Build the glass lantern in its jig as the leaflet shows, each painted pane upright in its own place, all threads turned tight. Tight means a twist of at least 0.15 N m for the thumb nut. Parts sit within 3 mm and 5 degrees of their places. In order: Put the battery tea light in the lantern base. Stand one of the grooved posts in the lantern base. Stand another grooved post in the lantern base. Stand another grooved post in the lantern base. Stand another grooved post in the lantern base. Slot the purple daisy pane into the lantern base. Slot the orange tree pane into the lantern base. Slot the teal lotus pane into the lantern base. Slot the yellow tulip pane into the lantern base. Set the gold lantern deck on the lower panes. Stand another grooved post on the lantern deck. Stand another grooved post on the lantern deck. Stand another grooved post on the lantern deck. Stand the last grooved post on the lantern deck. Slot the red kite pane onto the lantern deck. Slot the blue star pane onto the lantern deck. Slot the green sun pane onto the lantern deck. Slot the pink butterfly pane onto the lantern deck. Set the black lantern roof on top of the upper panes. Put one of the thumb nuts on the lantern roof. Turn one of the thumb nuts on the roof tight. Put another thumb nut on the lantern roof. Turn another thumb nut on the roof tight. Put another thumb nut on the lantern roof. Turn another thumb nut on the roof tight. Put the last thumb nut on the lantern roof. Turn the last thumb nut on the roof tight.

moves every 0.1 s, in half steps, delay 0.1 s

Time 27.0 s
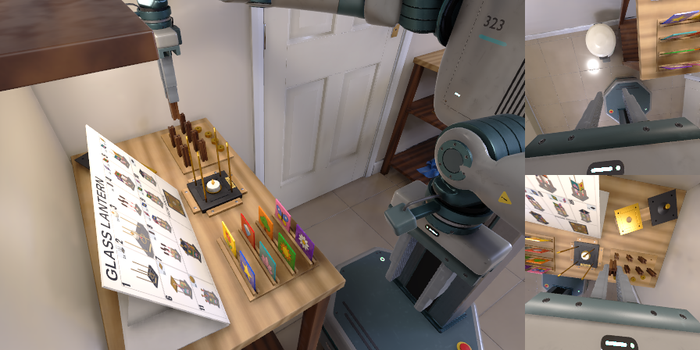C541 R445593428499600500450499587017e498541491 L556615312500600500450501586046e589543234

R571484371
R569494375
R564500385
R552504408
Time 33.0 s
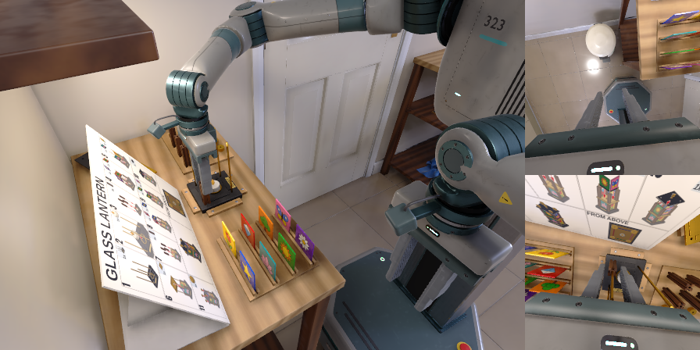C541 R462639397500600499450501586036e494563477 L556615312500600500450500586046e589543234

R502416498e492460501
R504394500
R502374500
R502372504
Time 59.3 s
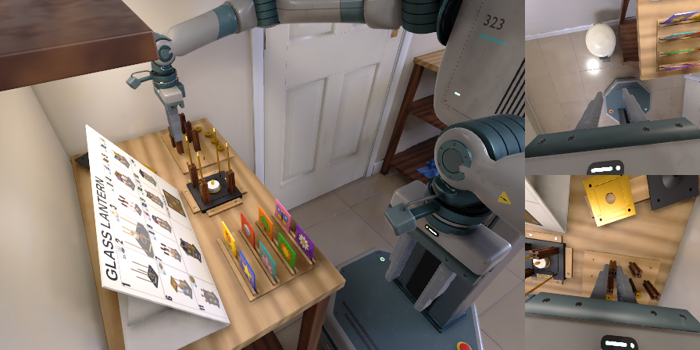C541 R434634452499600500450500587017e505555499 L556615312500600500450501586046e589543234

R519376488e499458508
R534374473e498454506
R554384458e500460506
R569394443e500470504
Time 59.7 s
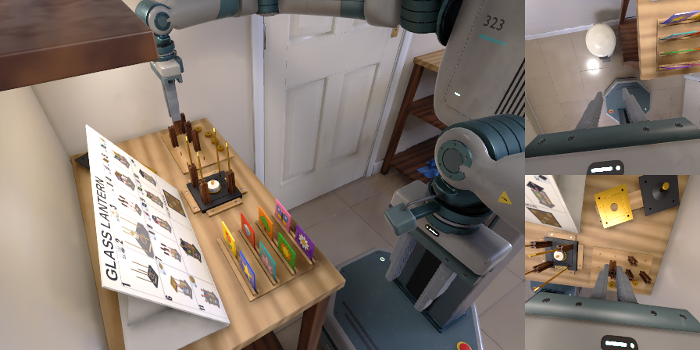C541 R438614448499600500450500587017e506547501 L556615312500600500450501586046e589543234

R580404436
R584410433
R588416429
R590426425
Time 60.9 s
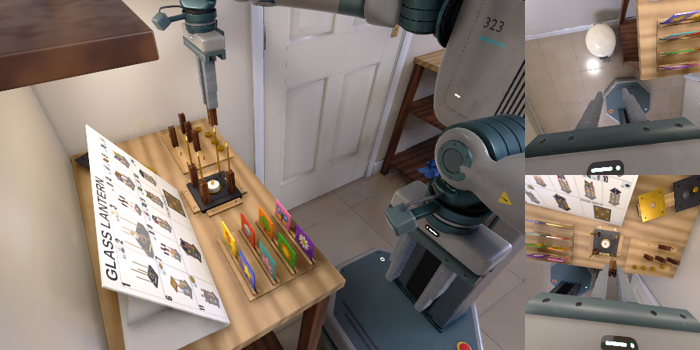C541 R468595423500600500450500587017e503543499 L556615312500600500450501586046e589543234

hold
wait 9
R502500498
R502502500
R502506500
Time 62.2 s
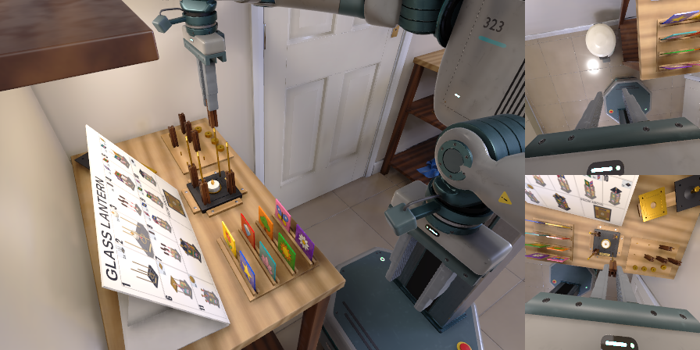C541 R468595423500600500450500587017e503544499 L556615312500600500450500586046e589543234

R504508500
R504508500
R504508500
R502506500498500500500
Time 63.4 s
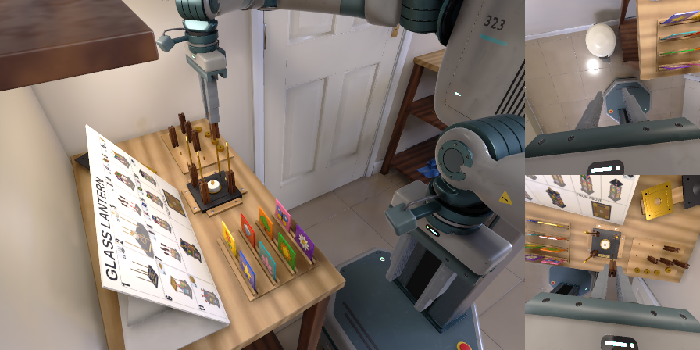C541 R469609423500600500450501587017e505547500 L556615312500600500450500586046e589543234

R502612500
R502612500
R502608498
R502592498e497532488
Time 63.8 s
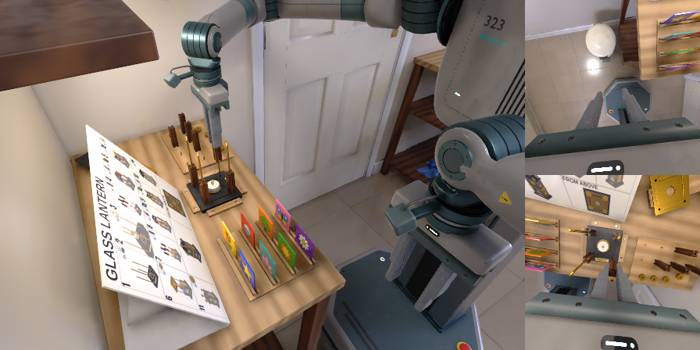C541 R468626423501600500450500587017e505553500 L556615312500600500450500586046e589543234

R504574498e497522490
R502548500
R504530500
R502516500
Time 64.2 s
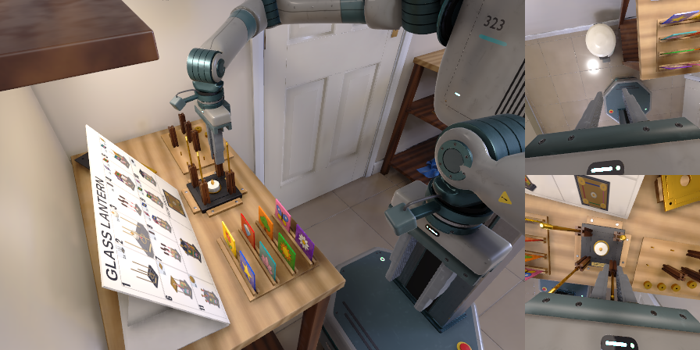C541 R468639423500600500450500587017e505557499 L556615312500600500450500586046e589543234

hold
hold
R502498500
hold
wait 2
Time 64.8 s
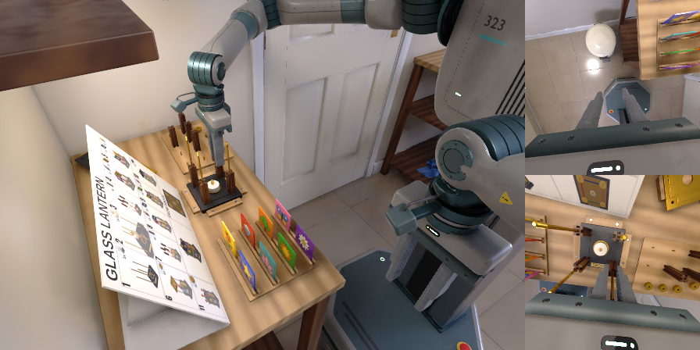C541 R468639423500600500450500587017e505557499 L556615312500600500450500586046e589543234

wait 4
R502498500500500500519
hold
hold
hold
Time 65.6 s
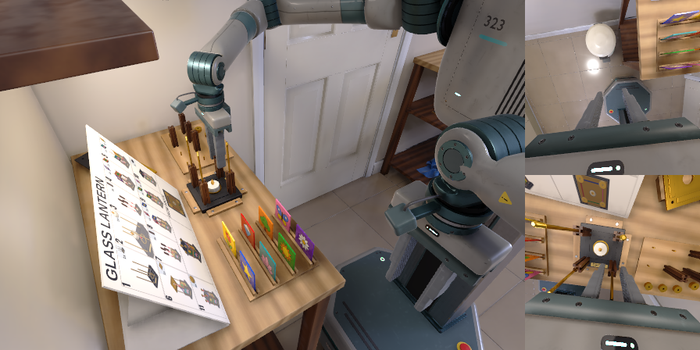C541 R468639423500600500450500587036e505557499 L556615312500600500450501586046e589543234

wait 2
R502476498502500500500
R502450498
R502414498
R504388498
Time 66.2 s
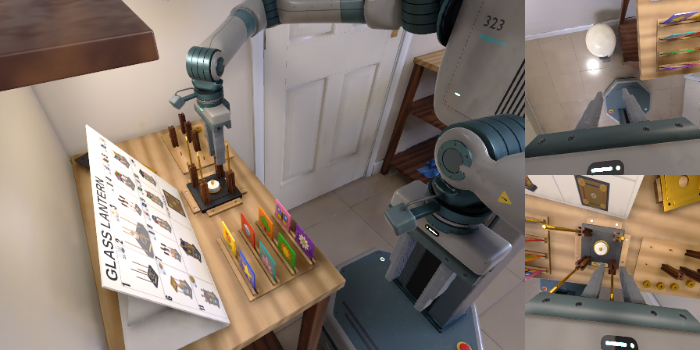C541 R468633423500600500450500587036e505555499 L556615312500600500450501586046e589543234

R504370498
R506368497500498500500
R518388481500488500500
R533418463500476500486
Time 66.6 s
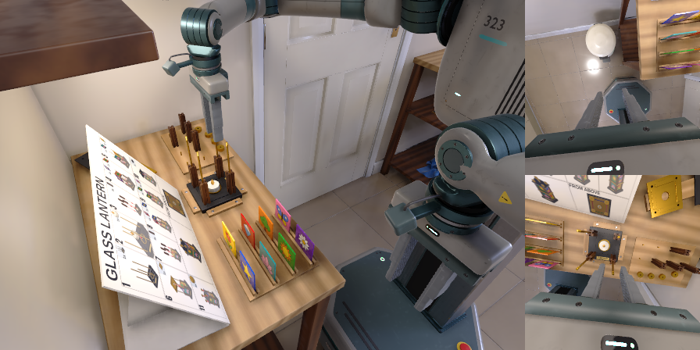C541 R469612422500600500448500586036e504549500 L556615312500600500450501586046e589543234

R549454444502464500500e471486461
R558478435502456498500
R560492431500452498500
R562496429500452498500
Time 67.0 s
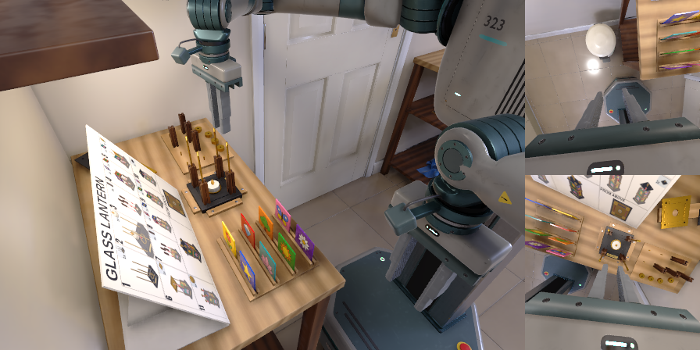C541 R477606412500600501430500572022e500547493 L556615312500600500450501586046e589543235

R562500429500452500500
R562504429500452500500
R562512429500452500500
R562518429500452500500
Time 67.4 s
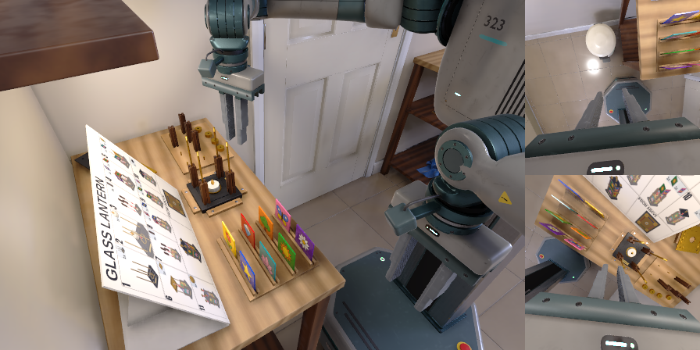C541 R487607400500600501413499549022e494549484 L556615312500600500450501586046e589543235

R562524429498452500500
R560526429498454500500e472516425
R560526429498454500500
R560524429500452500500
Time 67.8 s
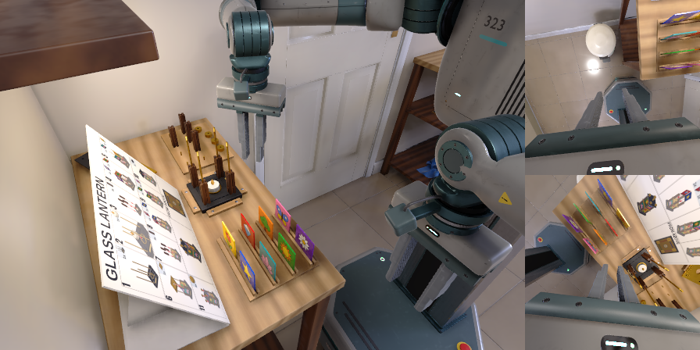C541 R497612388500600500403500524022e490552472 L556615312500600500450501586046e589543235

R562526429500452500500
R562526429500452500500
R562526429500452500500
R562526429498452500500
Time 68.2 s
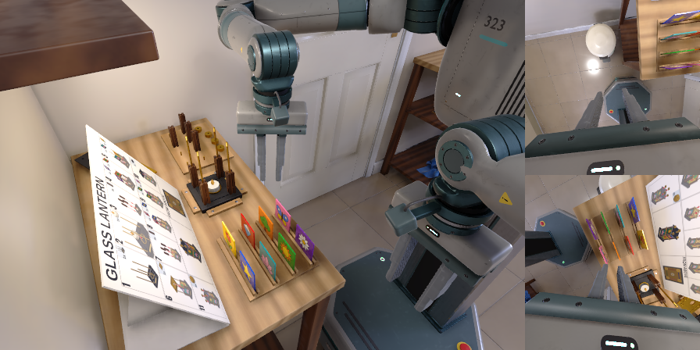C541 R507616376499600501400499496022e486556457 L556615312500600500450500586046e589543235

R562526431498452498500
R562528431498454500500
R558526433500454500500
R556528434500456500500
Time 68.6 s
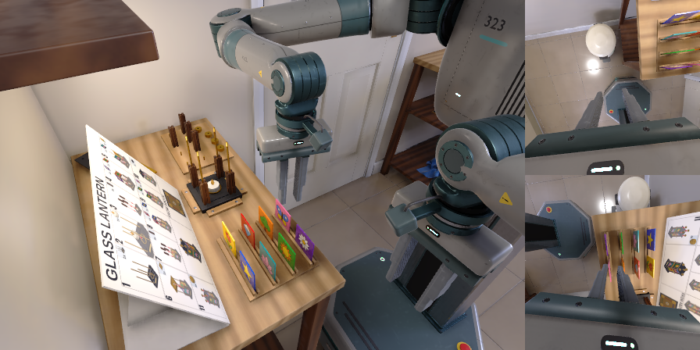C541 R517621364500600500405500469022e484560442 L556615312500600500450500586046e589543235

R544536447500464500500
R535548463498474500500
R522552480
R511550493
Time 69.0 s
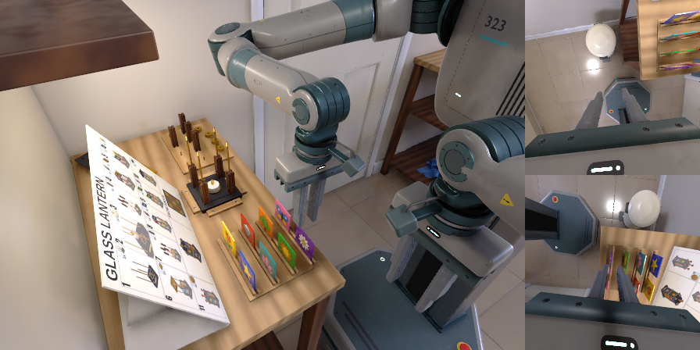C541 R523629357500600500412500453022e485566432 L556615312500600500450500586046e589543235

R504532498
R502518500
hold
R502500500500500500500
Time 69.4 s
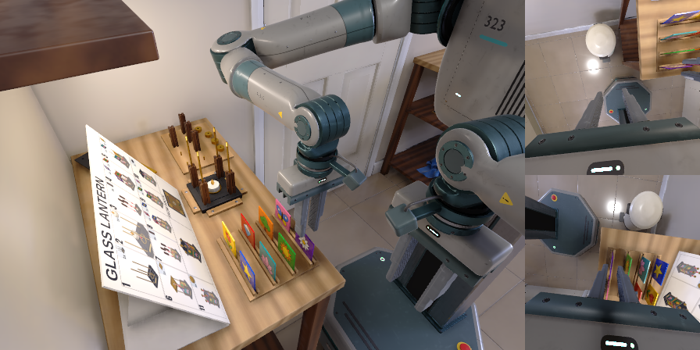C541 R523633356500600500412500452022e486568432 L556615312500600500450500586046e589543234

R502498502
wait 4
R500500502
R500500504
hold
R502498502
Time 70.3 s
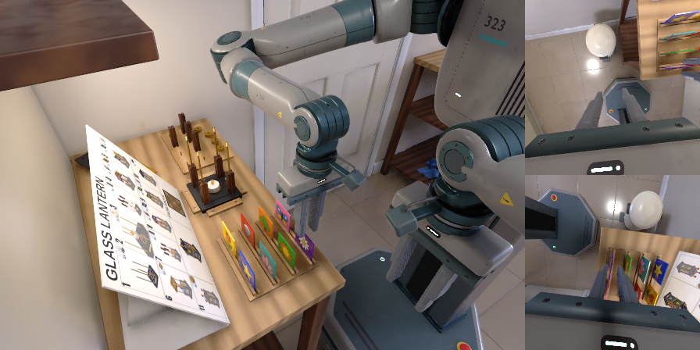C541 R523633357500600500412500452022e486568433 L556615312500600500450500586046e589543234

hold
hold
R502514504
R503532506
R503544508
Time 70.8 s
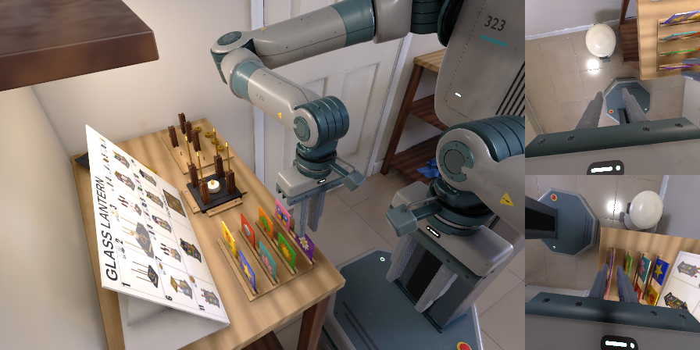C541 R523635357500600500412500452022e487570433 L556615312500600500450500586046e589543234

R502542504
R502528502
hold
hold
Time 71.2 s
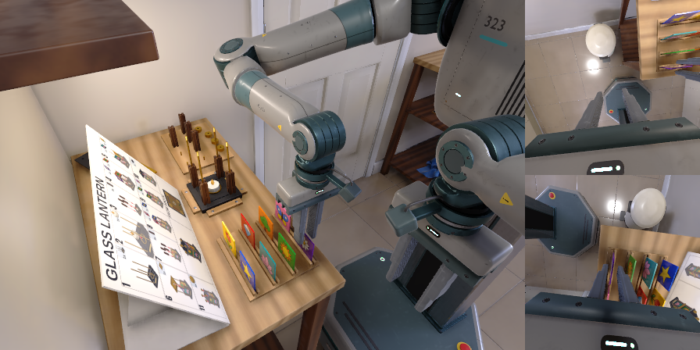C541 R523641358500600500412500452022e488573434 L556615312500600500450500586046e589543234

hold
R500498502500500500478
hold
hold
hold
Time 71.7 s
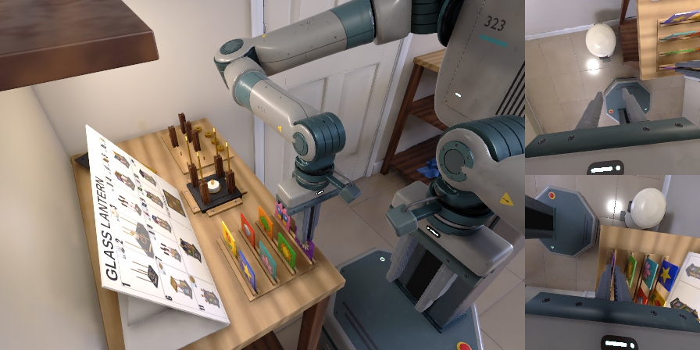C541 R523641358500600500412500452002e488573434 L556615312500600500450500586046e589543234

hold
hold
R502476500
R502448502
R500414502e485444493
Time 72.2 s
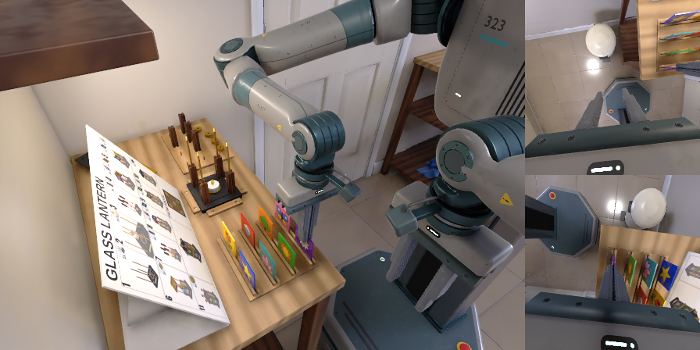C541 R523639358500600500412500452002e487573434 L556615312500600500450500586046e589543234

R498392506500504502500
R485384515500514500500
R472392528500526500500
R459416541500536498500
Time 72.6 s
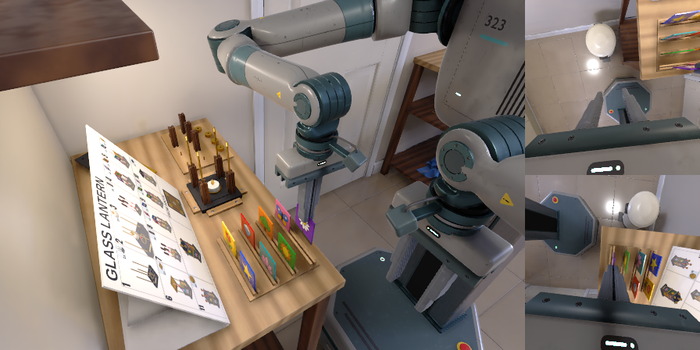C541 R521620359500600500409500458002e484560435 L557615312500600500450500586046e589543234

R450438546500542500500
R446454550500546500500
R444458550500548500500
R444460550500548500500
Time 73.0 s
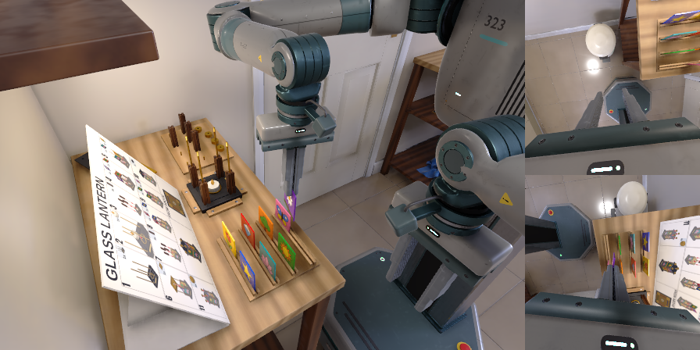C541 R512611367500600499402500483002e484554447 L556615312500600500450500586046e589543234

R444460550500548500500
R446460550500546500500
R446460550498546500500
R446460550498546500500
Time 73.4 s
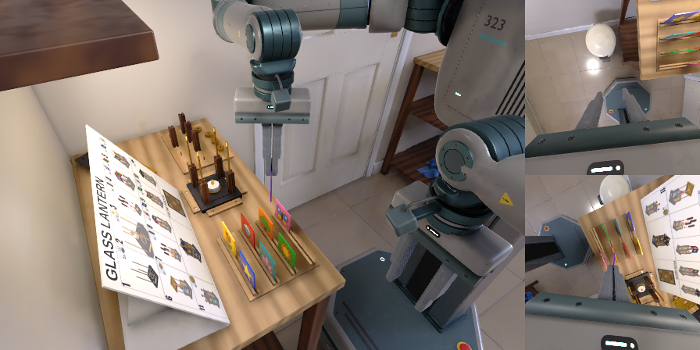C541 R503605374500600499400500507002e485551455 L556615312500600500450500586046e589543234

R444460550500548502500
R444460550500548502500
R444460550500548500500
R444462550500548500500
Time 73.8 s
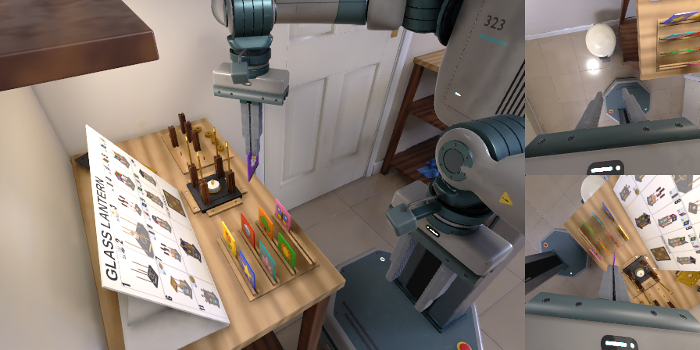C541 R492598384499600498407500537002e488546468 L556615312500600500450500586046e589543234

R444464550500548502500
R446470550500546502500e515480541
R446478548500546502500e515482539
R446486548500546502500
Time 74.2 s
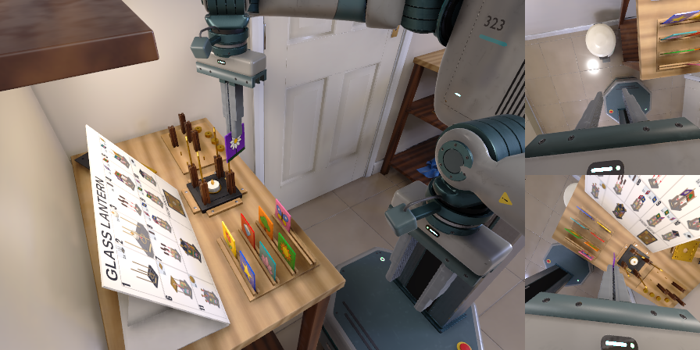C541 R483593392499600498421500561002e490543476 L556615312500600500450500586046e589543234

R444492548500548502500
R446496548500546502500
R448498546500544500500
R461510537500536500500
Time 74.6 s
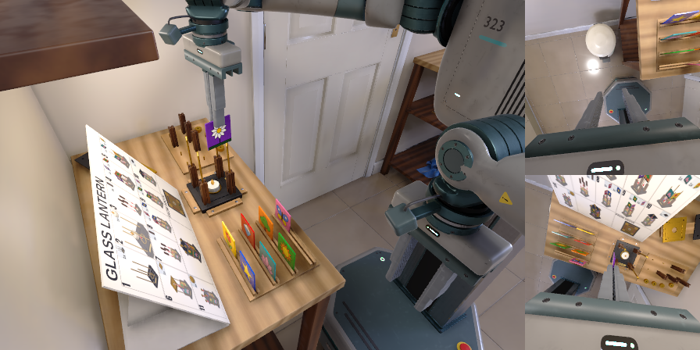C541 R473592400498600498440500580002e493542482 L556615312500600500450500586046e589543234

R472528528500526502500
R485552515500514502500
R494570505
R500590502
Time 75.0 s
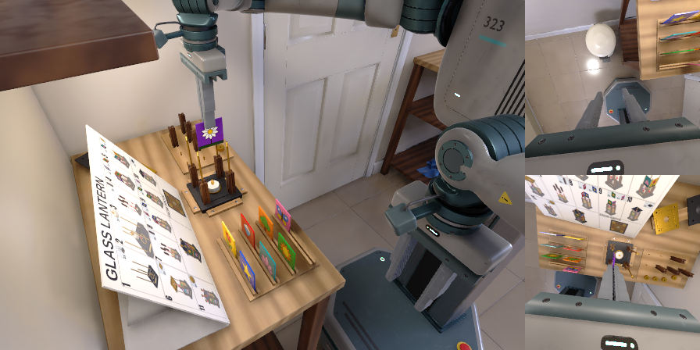C541 R469600403498600499450500586002e495545485 L556615312500600500450500586046e589543234

R502598500
R502588500
R502566500
R504546500e502514500
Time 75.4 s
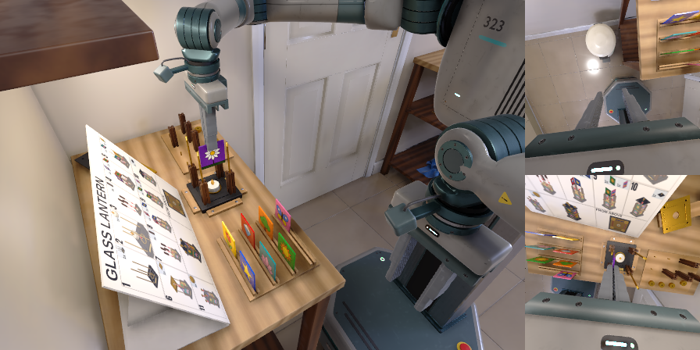C541 R469615403498600499450500586002e496552485 L556615312500600500450500586046e589543234

R504532500
R504518498
hold
hold
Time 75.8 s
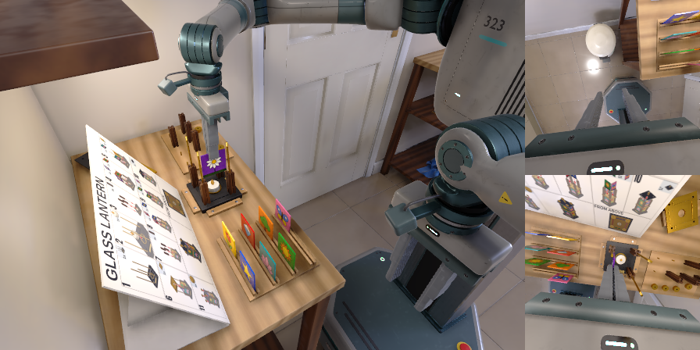C541 R469619403497600499450500586002e496553486 L556615312500600500450500586046e589543234

R502498500
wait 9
R502498498
hold
hold
R504496496
R507496493
R509498489
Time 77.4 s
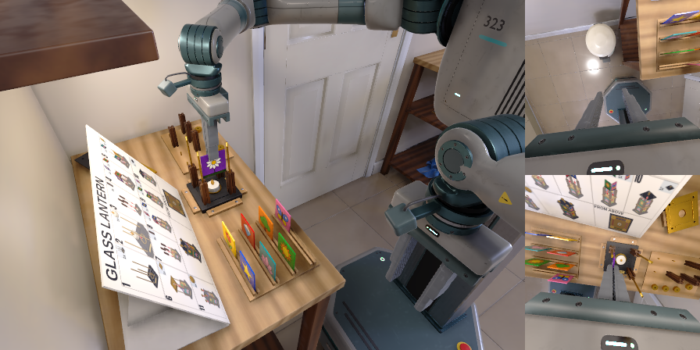C541 R469619403497600499450500586002e496553485 L556615312500600500450500586046e589543234

R507500491
R506504495
R504506498
R504506498
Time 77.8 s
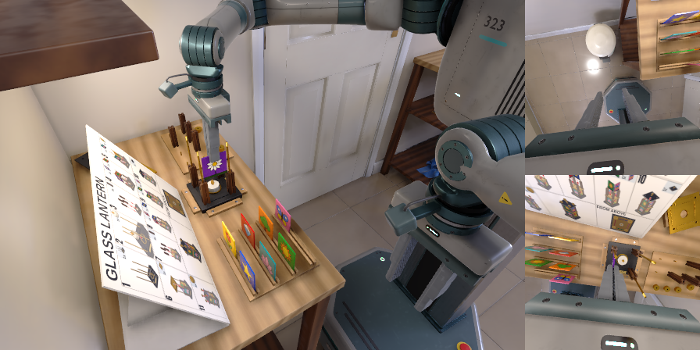C541 R470620402497600499449500586002e495553484 L556615312500600500450500586046e589543234

R504504500
hold
R506500500500502498500
hold
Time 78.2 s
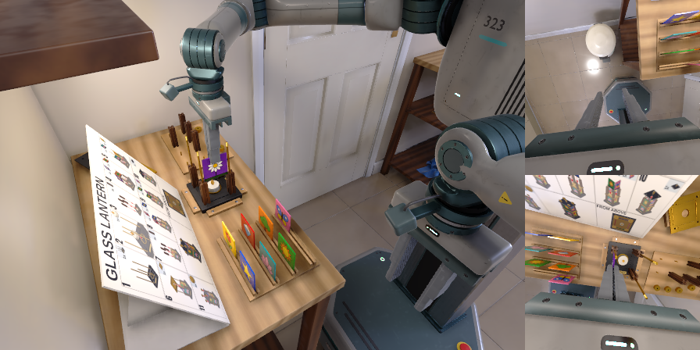C541 R470621402497600499449500586002e495554484 L556615312500600500450500586046e589543234

R504502500
R502506500500500498500
hold
hold
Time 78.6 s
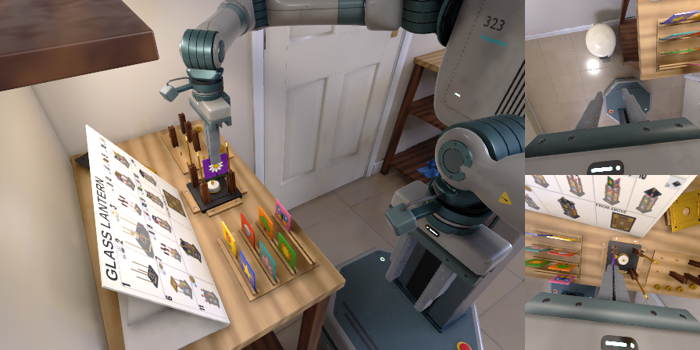C541 R470622402499600499450500587002e495554484 L556615312500600500450500586046e589543234

hold
hold
R500512498502500498500
R500530498
R500552498
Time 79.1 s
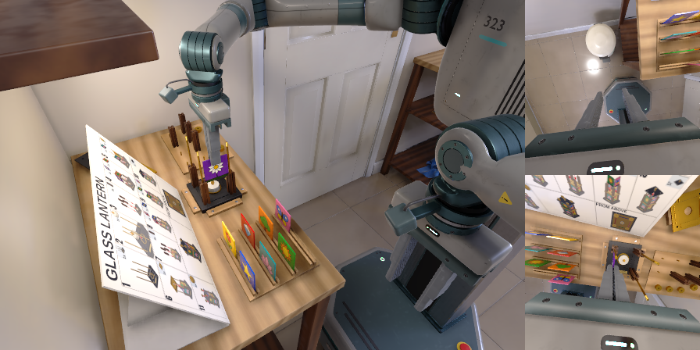C541 R470623402500600499450500587002e495555483 L556615312500600500450500586046e589543234

R500564498
R502564500
R502556500
R502542500
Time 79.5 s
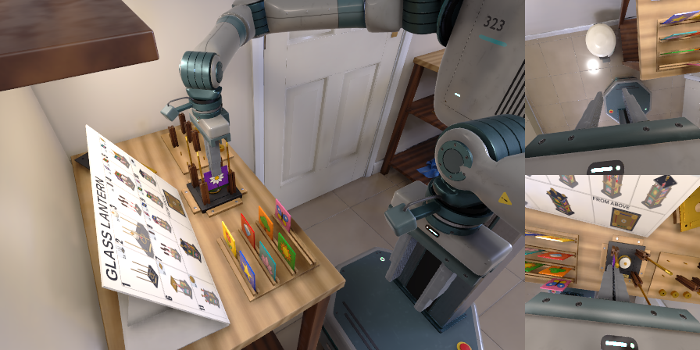C541 R470634402500600500450500587002e496560482 L556615312500600500450500586046e589543234

R502528498
hold
hold
R502500500
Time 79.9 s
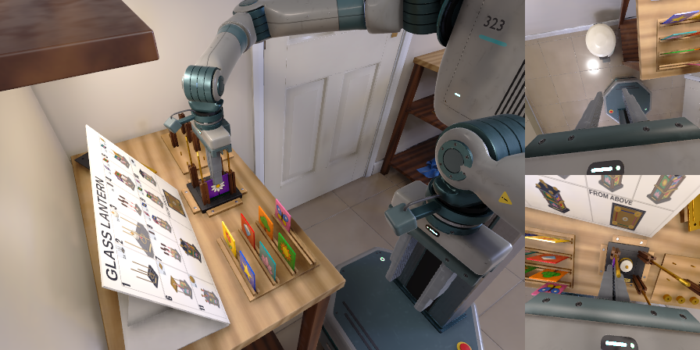C541 R470638402500600500450500587002e496562482 L556615312500600500450500586046e589543234

hold
hold
R502500500500500500520
hold
hold
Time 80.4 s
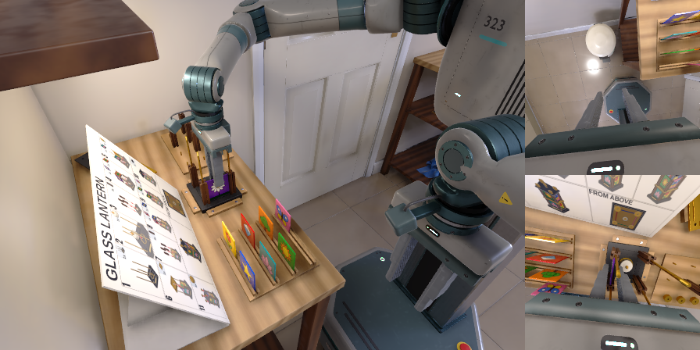C541 R470639402500600500450500587022e496562482 L556615312500600500450500586046e589543234

hold
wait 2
R502474500
R502448500
R502410500e492458501
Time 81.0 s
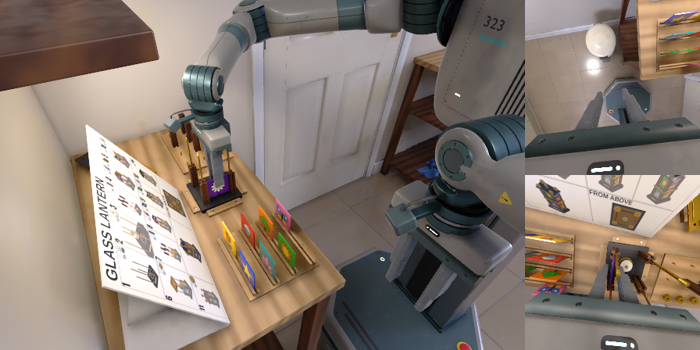C541 R470635402500600500450500587022e496561482 L556615312500600500450500586046e589543234

R504386500
R502366500
R504366498500502500500
R513392491500514500500
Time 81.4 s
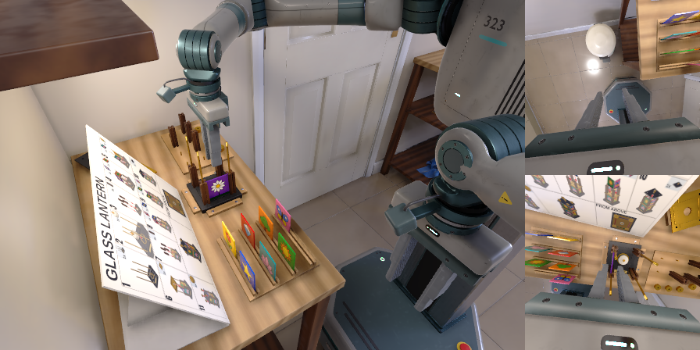C541 R470615401500600500450500587022e494552483 L556615312500600500450500586046e589543234

R524428482500528498500
R532462473502540498500
R535482469500546498500
R535492469500548500500
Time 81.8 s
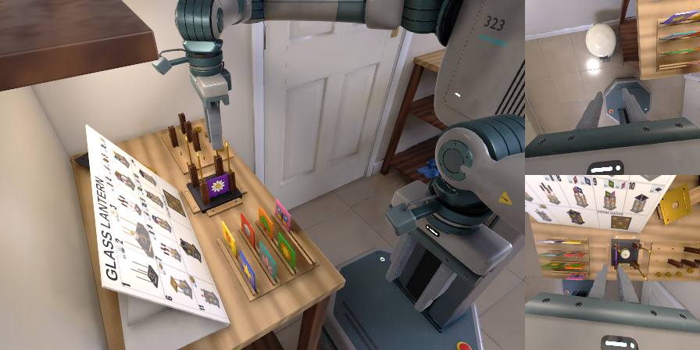C541 R474606398500600500468500595022e493549480 L556615312500600500450501586046e589543234

R535498469500548500500
R537502469500548500500
R537506467500548500500e488502473
R537512467500548500500
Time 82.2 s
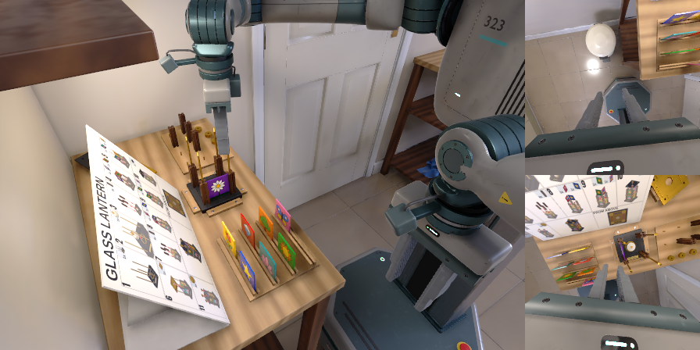C541 R480607393500600500496500600022e491550476 L556615312500600500450500586046e589543235

R535518469500548500500
R537522469500548500500
R537524469500548498500
R537526469500548500500
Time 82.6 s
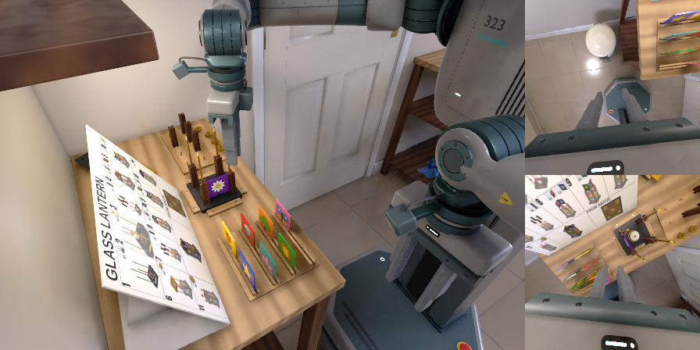C541 R485610387500600500524500597022e489552471 L556615312500600500450500586046e589543235

R537526469500548500500
R537526469500548500500
R537526469498548500500
R535526469498548500500
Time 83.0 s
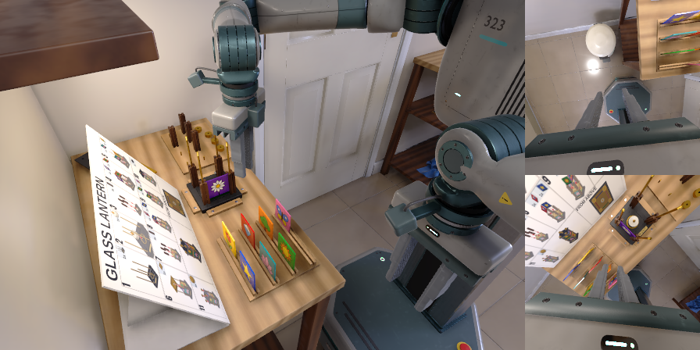C541 R491615382500600500550500587022e488555466 L556615312500600500450500586046e589543235

R535526469500548500500
R537526467500548500500
R537526469500548500500
R537526469500546500500
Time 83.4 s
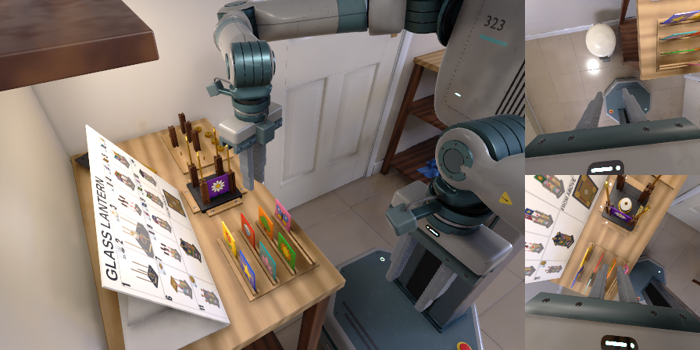C541 R496620376500600500572500569022e487560460 L556615312500600500450500586046e589543235

R533526471500544500500e497522468
R528538476498536500500e500526472
R521548484498528500500
R515554491
